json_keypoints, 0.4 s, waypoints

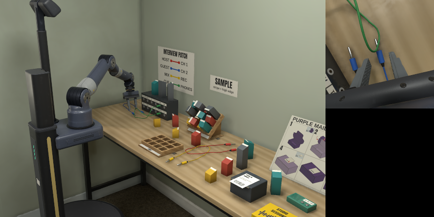R 586 247 50, -8 -33 -94, -97 24 0, 40. Base. Camera -781 -1901 884, 58 75 -31, 79 -61 -1
{"arm": {"points": [595.3, 286.3, 162.4, 614.6, 239.7, 49.5, 556.6, 254.0, 49.5]}, "base": [0.0, 0.0, 0.000]}

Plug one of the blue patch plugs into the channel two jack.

{"arm": {"points": [595.3, 284.9, 127.6, 614.8, 238.4, 14.7, 556.8, 252.7, 14.6]}}
